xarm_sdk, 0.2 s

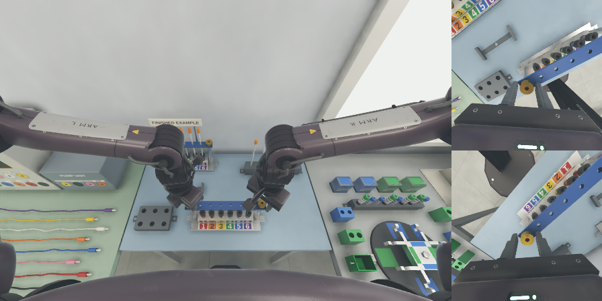R 355 -120 1014, 0 -1 -100, 65 76 -1, 37. L 355 122 1013, -1 0 -100, -58 -82 1, 37. Base. Head 0 52. Camera 131 0 1585, 61 0 -79, 0 -100 0
right.set_servo_cartesian([355.1, -119.8, 1014.5, -179.6, 0.1, 139.6])
right.set_gripper_position(287)
left.set_servo_cartesian([354.7, 121.6, 1013.4, 179.7, 0.3, -35.1])
left.set_gripper_position(283)
base.move(0.0, 0.0, 0.0)
head.move(0.0, 52.0)

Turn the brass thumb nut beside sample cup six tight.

right.set_servo_cartesian([355.2, -119.9, 1015.1, -179.8, -0.1, 166.1])
left.set_servo_cartesian([355.5, 121.6, 1014.0, 179.8, 0.1, -8.6])
base.move(0.0, -0.1, 0.0)
